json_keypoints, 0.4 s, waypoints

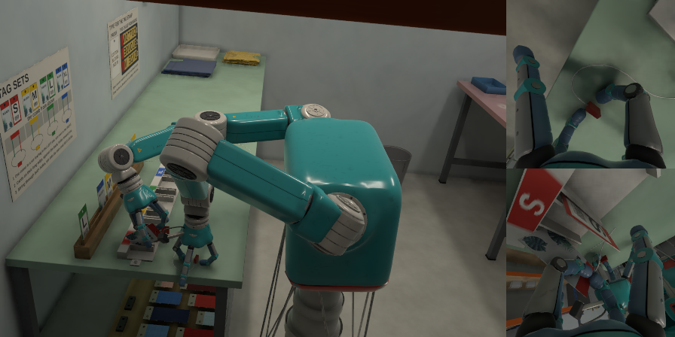R 457 61 68, -52 18 -84, -85 -3 52, 0, tips 0 -6 112, 75 0 122, 0 6 111, -75 0 122. L 353 90 -1, 0 0 -100, 98 -20 0, 24, tips 0 19 111, 92 0 112, 0 -19 111, -96 0 108. Base. Camera 224 1045 788, 0 -89 -46, -100 -4 8
{"right": {"points": [519.0, 39.5, 168.2, 465.2, 61.3, 62.7, 448.1, 60.8, 73.1], "thumb": [0.0, -6.3, 111.6], "index": [75.1, 0.0, 122.3], "middle": [0.0, 5.6, 110.6], "ring": [-74.7, 0.0, 121.6]}, "left": {"points": [352.7, 90.0, 118.9, 374.5, 86.1, -1.1, 331.4, 94.8, -1.2], "thumb": [0.0, 18.7, 110.6], "index": [92.0, 0.0, 112.2], "middle": [0.0, -18.7, 110.8], "ring": [-96.1, 0.0, 108.4]}, "base": [0.0, 0.0, 0.000]}

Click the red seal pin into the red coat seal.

{"right": {"points": [519.1, 39.5, 168.1, 465.4, 61.3, 62.5, 448.2, 60.8, 73.1], "thumb": [0.0, 0.6, 106.5], "index": [75.0, 0.0, 122.3], "middle": [0.0, -2.5, 105.0], "ring": [-75.4, 0.0, 121.5]}, "left": {"points": [353.2, 91.1, 119.4, 369.7, 87.7, -0.6, 335.6, 94.2, -0.5], "thumb": [0.0, 14.7, 111.6], "index": [95.9, 0.0, 108.3], "middle": [0.0, -13.0, 110.8], "ring": [-96.2, 0.0, 108.4]}, "base": [0.2, 0.0, 0.000]}
